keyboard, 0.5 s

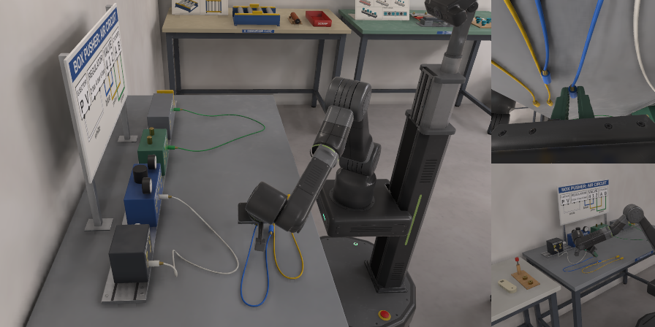R 50 748 902, -4 77 64, -100 0 -6, 12. Base. Camera 791, 1 53 85, 100 -3 0

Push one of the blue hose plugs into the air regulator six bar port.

> a31 r51 w32 q17 x12
